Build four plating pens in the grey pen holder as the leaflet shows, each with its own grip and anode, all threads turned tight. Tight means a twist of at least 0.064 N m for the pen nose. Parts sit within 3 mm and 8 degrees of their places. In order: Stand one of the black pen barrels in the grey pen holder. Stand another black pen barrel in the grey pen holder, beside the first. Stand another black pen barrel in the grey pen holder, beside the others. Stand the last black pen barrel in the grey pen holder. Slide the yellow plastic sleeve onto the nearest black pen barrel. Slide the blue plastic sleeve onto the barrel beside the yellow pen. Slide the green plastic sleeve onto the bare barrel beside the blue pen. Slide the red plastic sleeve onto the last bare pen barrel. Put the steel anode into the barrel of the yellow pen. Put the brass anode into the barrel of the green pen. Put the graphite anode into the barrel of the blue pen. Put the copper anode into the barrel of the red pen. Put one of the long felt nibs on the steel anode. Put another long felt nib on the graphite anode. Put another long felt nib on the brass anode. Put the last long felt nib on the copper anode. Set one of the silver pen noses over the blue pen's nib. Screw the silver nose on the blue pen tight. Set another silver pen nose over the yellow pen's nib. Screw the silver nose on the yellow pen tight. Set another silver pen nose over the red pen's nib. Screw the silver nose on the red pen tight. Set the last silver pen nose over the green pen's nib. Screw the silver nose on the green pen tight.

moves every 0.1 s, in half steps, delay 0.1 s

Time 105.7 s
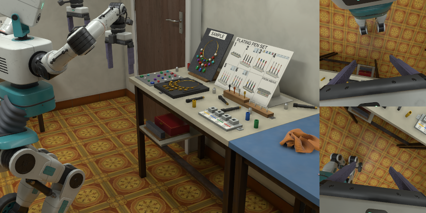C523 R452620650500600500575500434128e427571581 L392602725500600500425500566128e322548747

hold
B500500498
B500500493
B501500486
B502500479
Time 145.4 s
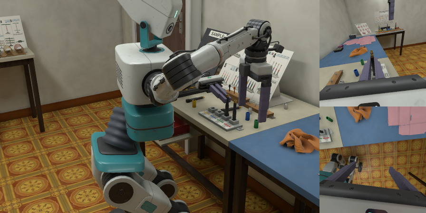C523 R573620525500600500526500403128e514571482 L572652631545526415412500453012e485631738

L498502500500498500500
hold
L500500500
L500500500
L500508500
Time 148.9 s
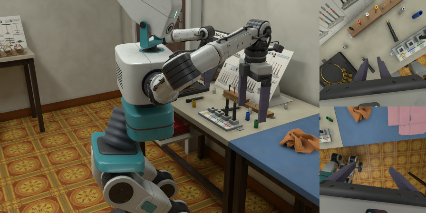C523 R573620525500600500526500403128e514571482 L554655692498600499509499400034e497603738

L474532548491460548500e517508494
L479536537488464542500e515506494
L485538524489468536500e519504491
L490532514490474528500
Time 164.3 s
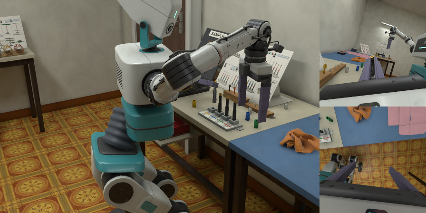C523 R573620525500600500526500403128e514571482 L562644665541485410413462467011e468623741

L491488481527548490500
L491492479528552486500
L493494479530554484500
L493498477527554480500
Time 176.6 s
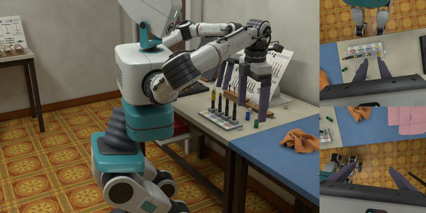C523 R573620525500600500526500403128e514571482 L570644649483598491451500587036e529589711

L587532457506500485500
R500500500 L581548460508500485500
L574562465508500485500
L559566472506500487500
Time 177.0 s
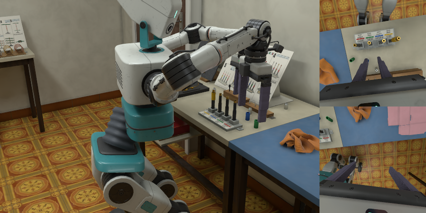C523 R573620525500600500526500403128e514570482 L588652640491600496451499587036e538589695

L544566482504500487500
L529556488503500490500
L515542494503500492500
L508522497
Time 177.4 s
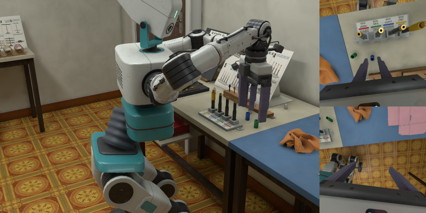C523 R573620525500600500526500403128e514571482 L597664636499600500451500587036e543595688

L502508500
hold
hold
hold
L500516502500500500493
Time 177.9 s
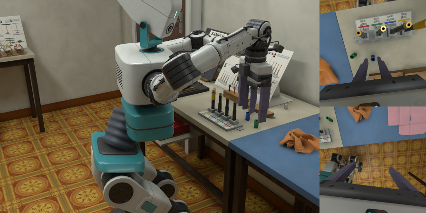C523 R573620525500600500526500403128e514571482 L597666636500600500451500587036e543596688

L500532502
L500538502
L500530500
L500518500
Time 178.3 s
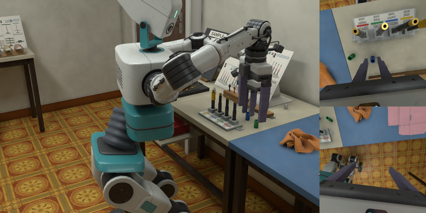C523 R573620525500600500526500403128e514571482 L597672636500600500451500587036e543599688

hold
hold
L500498500500500500471
hold
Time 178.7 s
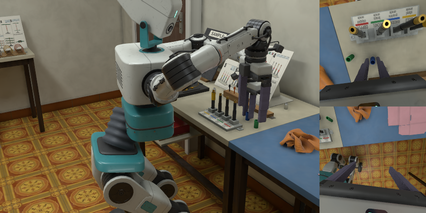C523 R573620525500600500526500403128e514571482 L597674636500600500451500587029e543600688

L500500500
hold
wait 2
L496478501
L490452501
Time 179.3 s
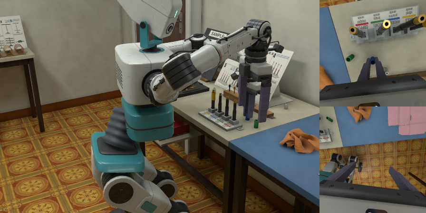C523 R573620525500600500526500403128e514571482 L597674636500600500451500587018e543600688

L480426505
L471412508500502500500
L459408510500512502500
L449410511500524502500
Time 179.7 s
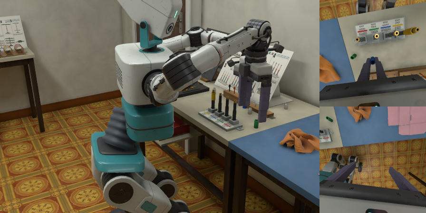C523 R573620525500600500526500403128e514571482 L592657638501600500452501588018e541592692

L439420515500530502500e471454534
L430432518500530502500
L424454521500522502500
L428476518500512502500
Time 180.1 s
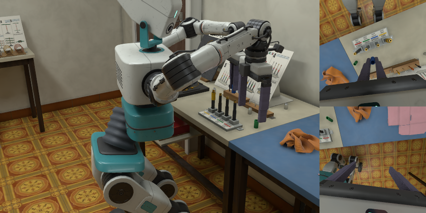C523 R573620525500600500526500403128e514571482 L578640641501600500472500596018e534583700

L443492514
L459498510
L478500505
hold
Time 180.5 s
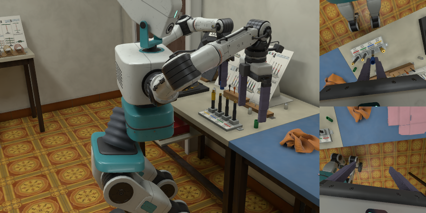C523 R573620525500600500526500403128e514571482 L567638644501600500475500597018e529581707

hold
hold
hold
L496518499
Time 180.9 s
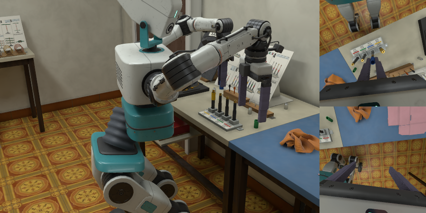C523 R573620525500600500526500403128e514571482 L567638644500600500475500597018e529581708

L494532497
L496532499
L498524500
L500514500
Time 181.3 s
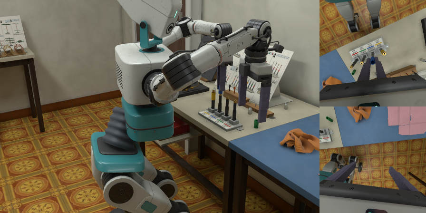C523 R573620525500600500526500403128e514571482 L566644643500600500475500597018e529584708

L500504500
hold
hold
L500510500
L500522500
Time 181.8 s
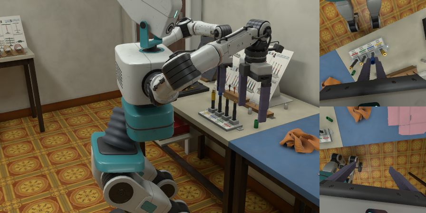C523 R573620525500600500526500403128e514571482 L566645643500600500475500597018e529584709

L500530500
L500534500
L500534500
L500528500
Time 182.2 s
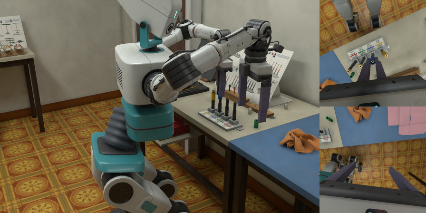C523 R573620525500600500526500403128e514571482 L566651643500600500475500597018e530587709

L500518500e500502500
L500510500500500500512
hold
hold
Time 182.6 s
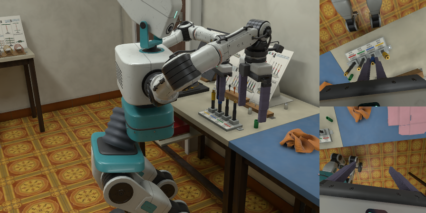C523 R573620525500600500526500403128e514571482 L566655643500600500475500597018e530589710

hold
hold
hold
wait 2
L500478500
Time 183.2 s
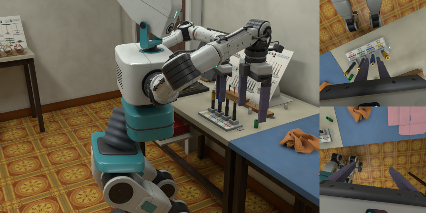C523 R573620525500600500526500403128e514571482 L566655643500600500475500597030e530589710

L504456497500498500503
L518448485499484504500
L535454473497468506505
L551472459497454508500
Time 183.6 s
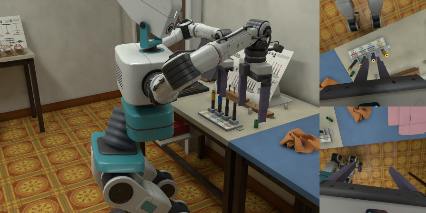C523 R573620525500600500526500403128e514571482 L567648642499600500470500595031e531586707

L562492451495444511500
L565506446493442509500
L565516448493442507500
L565526448491440505500
